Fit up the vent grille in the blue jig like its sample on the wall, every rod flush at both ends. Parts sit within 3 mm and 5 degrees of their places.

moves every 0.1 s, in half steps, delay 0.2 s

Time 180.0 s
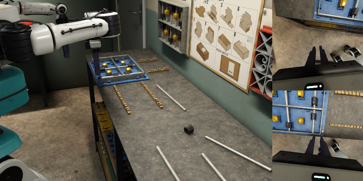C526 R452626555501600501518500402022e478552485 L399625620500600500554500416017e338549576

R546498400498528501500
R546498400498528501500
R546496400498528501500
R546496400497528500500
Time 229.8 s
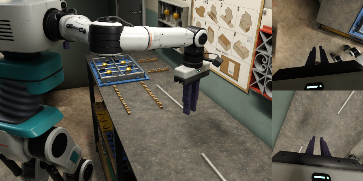C526 R546625451499600501421500438022e479547418 L388625663500600500570500428017e338548608

R520504391497520500500e495508497
R520504391497522500500
R521502392499522498500
R523502394499520498500
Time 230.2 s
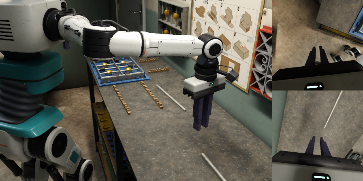C526 R550626427500600500413500451022e477549418 L388625663500600500570500428017e338548608

R522504397499520498500
R520506404499518498500
R515518435497512500500
R508528467497506500500
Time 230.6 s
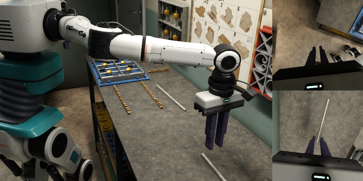C526 R555626404500600501406500466022e483551421 L388625663500600500570500428017e338548608

R507520489
hold
hold
R500500500
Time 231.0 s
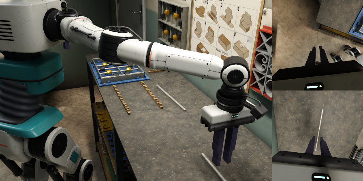C526 R557630398500600500405500470022e486554423 L388625663500600500570500428017e338548608

R499504498
R496516498500502500500
R494532500
R496540501500502500500
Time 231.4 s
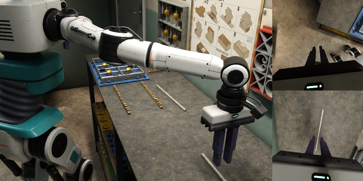C526 R556631397500600500405500470022e486554423 L388625663500600500570500428017e338548608

R497542500
R500536500
R500526500e503522503
R500514500
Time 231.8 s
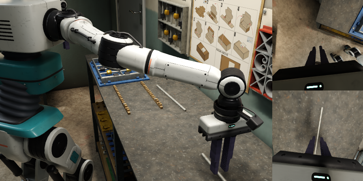C526 R555640397500600500404500471022e486558423 L388625663500600500570500428017e338548608

hold
hold
R500502500500500500478
hold
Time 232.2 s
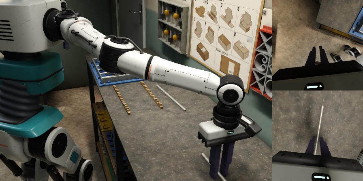C526 R555642397500600500404500471022e486560423 L388625663500600500570500428017e338548608

hold
hold
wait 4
R500478500
R500452503
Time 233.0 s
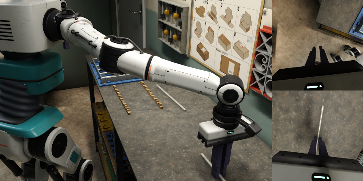C526 R555642397500600500404500471009e486560423 L388625663500600500570500428017e338548608

R496428520500498500500
R492424541500494500500
R485448568500492500500
R478480595501490502500e463482481
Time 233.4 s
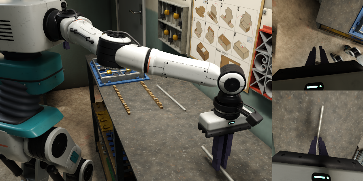C526 R555631400500600500405500470009e482552420 L388625663500600500570500428017e338548608

R477496606501488502500e470492486
R477498606501488502500e479494491
R476498607503488500500
R476498607503488500500
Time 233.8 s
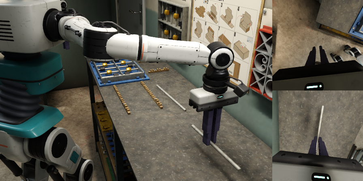C526 R551626420500600499407500462009e475549417 L388625663500600500570500428017e338548608

R477498609501488502500
R477498609501488502500e518496509
R477498606501488502500e522504510
R477498606501488502500e527502514
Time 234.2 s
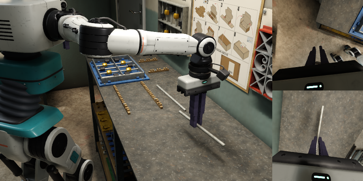C526 R545625444500600500411500454009e476546417 L388625663500600500570500428017e338548608

R479498608502486499500e534502518
R477498606502488499500e537500521
R477498606501488502500e543500526
R477498606501488502500e554508536
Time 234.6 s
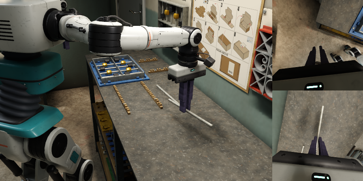C526 R540625467501600500416500446009e483547421 L388625663500600500570500428017e338548608

R477496606500488500500
R476498607502488499500
R474498606500488500500
R476496604501488502500e559514563
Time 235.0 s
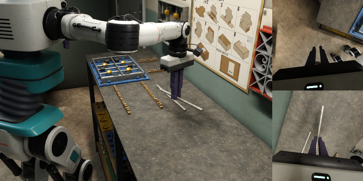C526 R535625490500600500421500439009e495547430 L388624663500600500570500428017e338548608

R476498604501486502500e557516567
R472498606500486500500e555518571
R470496604502486499500
R468498604502486499500
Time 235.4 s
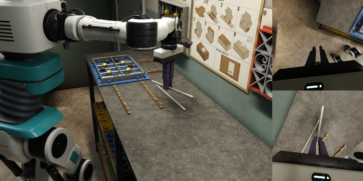C526 R530624514500600500428500431009e508550445 L388625663500600500570500428017e338548608

R466498602500486500500
R463498602500486500500
R461498602503486500500
R458498599503486500500
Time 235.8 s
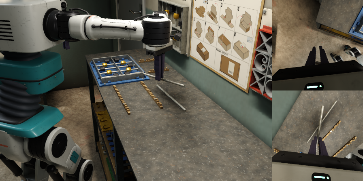C526 R522624536500600499435499424009e518553465 L388625663500600500570500428017e338548608

R455498599500484500500
R451498597500484500500
R446498594502482499500
R442498592502482499500e494500597
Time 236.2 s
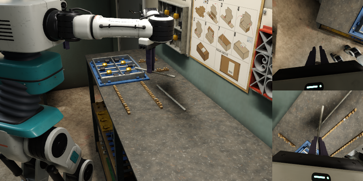C526 R513624558500600499445499417009e521556487 L388625663500600500570500428017e338548608

R437498590503482500500
R434498585501482502500
R428500579500480500500
R423500576502480499500
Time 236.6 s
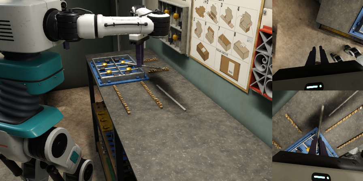C526 R500624578500600500456500410009e518557508 L388625663500600500570500428017e338548608

R418500570502480499500
R413500564501478502500
R408502555501478502500
R403502546502478499500
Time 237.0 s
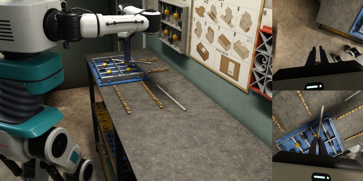C526 R482624594500600499471499404009e510558527 L388625663500600500570500428017e338548608

R399502536502478499500
R397502530501478502500
R394502524501480502500
R393502520500480500500
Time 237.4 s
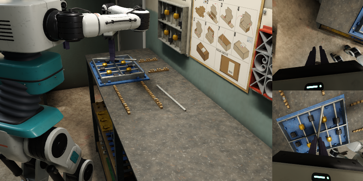C526 R461624604500600500488500401009e499559542 L388625663500600500570500428017e338548608

R395502519500478500500
R393502520501478502500
R393502520501478502500
R392504518500478500500
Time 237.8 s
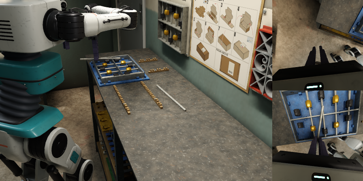C526 R437625608500600500504500400009e484560553 L388625663500600500570500428017e338548608

R392502518500478500500
R398506519503480500500
R412524517503482500500
R429544513501486502500
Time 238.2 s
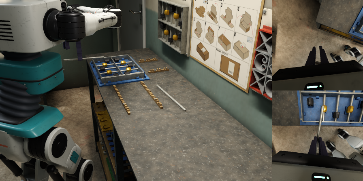C526 R414626612500600499520499402009e465560562 L388625663500600500570500428017e338548608

R460550508501492502500
R488544502
R500526500
hold
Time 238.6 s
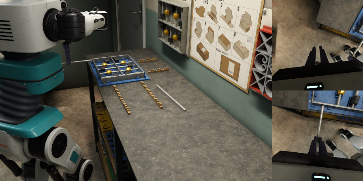C526 R401635615500600500529500404009e456564563 L388625663500600500570500428017e338548608

hold
hold
R507498502499500498505
R512498505
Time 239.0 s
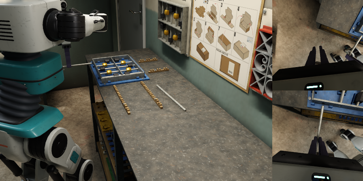C526 R401637615500600500529500404009e456565563 L388625663500600500570500428017e338548608

R512498505
R514498504
R513498502
R511498504
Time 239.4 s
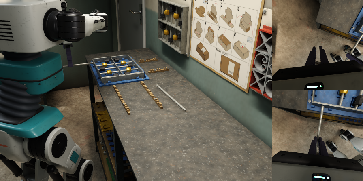C526 R404637616500600500529499404010e457565563 L388625663500600500570500428017e338548608

R507500502
hold
R500500500
hold
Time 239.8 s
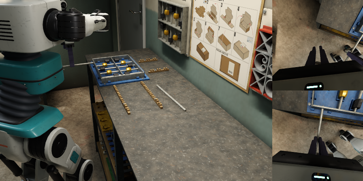C526 R405637616500600500529500404010e458565563 L388625663500600500570500428017e338548608

R503498500
R518498506
R536498511
R546500514
R549500514
R549498514
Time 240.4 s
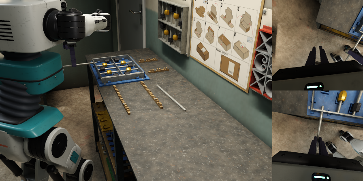C526 R411637618500600500529500404010e461565562 L388625663500600500570500428017e338548608

R549498514
R547498515
R546500514
R537500510
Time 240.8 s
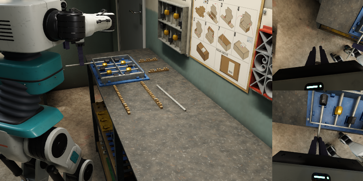C526 R421637621500600500529499404010e466564561 L388625663500600500570500428017e338548608

R529498509
R522498507
R518498506
R513500502
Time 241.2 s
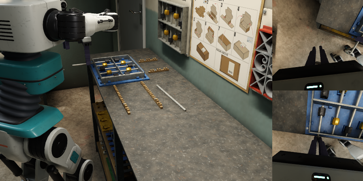C526 R429637623500600500529500404010e469564560 L388625663500600500570500428017e338548608

hold
hold
R500498500
R500500500500500500510
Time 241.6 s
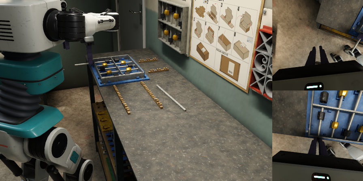C526 R431637624500600500529500404010e470564560 L388625663500600500570500428017e338548608

hold
hold
R500498500
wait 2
R497498500500500500481
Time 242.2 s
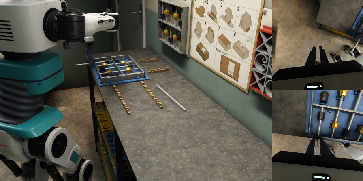C526 R431637624500600500529500404020e470564560 L388625663500600500570500428017e338548608

R482486494
R460474490
R431478480
R409492473
R403502470
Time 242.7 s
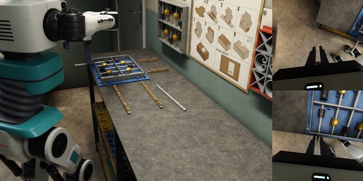C526 R425633622500600500529500404001e467562561 L388625663500600500570500428017e338548608

R411506473
R447518484
R489528496
R525520508
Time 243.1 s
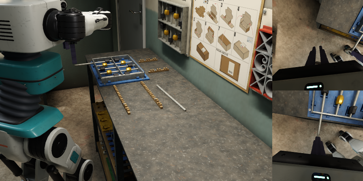C526 R405634616501600500529500404000e458563563 L388625663500600500570500428017e338548608

R546508514
R557500517
R562500518
R564500519
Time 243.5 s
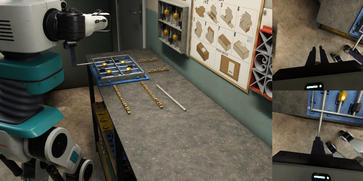C526 R411638618500600500529500404000e462565562 L388625663500600500570500428017e338548608

R558500519
R543498513
R531498508
R526500506
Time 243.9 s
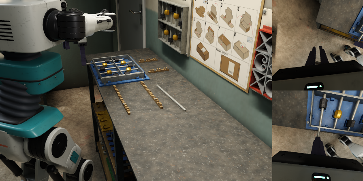C526 R424637622500600500529500404000e467564560 L388625663500600500570500428017e338548608

R525500508
R522500507
R521500506
R514500504
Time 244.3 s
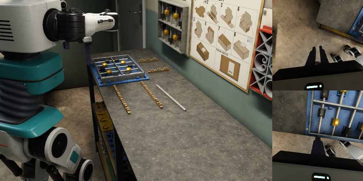C526 R430637623500600500529500404000e469564560 L388625663500600500570500428017e338548608

hold
hold
R497478500
R493454498502500499540
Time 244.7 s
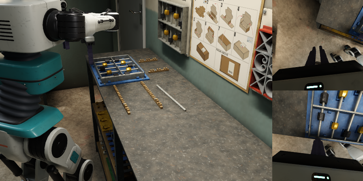C526 R432637624500600500529500404000e470564560 L388625663500600500570500428017e338548608

R491430489504500489540
R492418478506500479540
R497414469510500465540
R504420462512500456540
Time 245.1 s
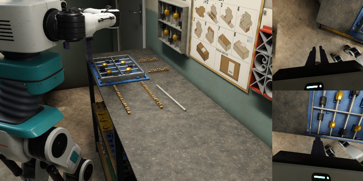C526 R431626622506600502529500404000e471556560 L388625663500600500570500428017e338548608

R504436468510500463540
R505454478506500474522
R504476489503500485500
hold
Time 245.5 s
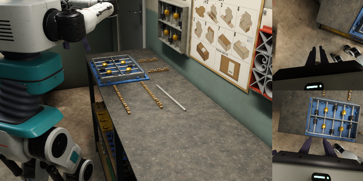C526 R431610615532594510529501404060e467545561 L388625663500600500570500428017e338548608

hold
hold
hold
hold
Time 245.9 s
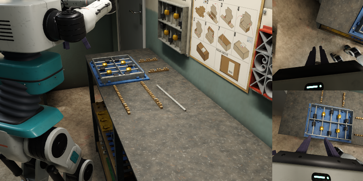C526 R431608614536593511529500404060e466544561 L388625663500600500570500428017e338548608

R497502500
hold
hold
hold
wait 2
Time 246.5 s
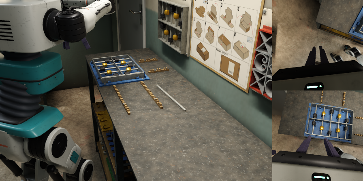C526 R431608614536593511529500404060e466545561 L388625663500600500570500428017e338548608

hold
hold
hold
hold
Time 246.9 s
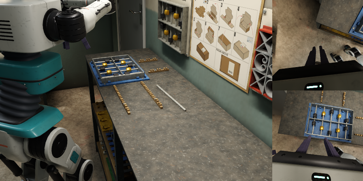C526 R431608614536593511529500404060e466545561 L388625663500600500570500428017e338548608

hold
hold
hold
hold
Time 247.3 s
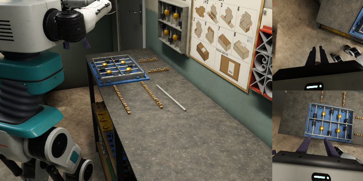C526 R431608614536593511529500404060e466545561 L388625663500600500570500428017e338548608

done
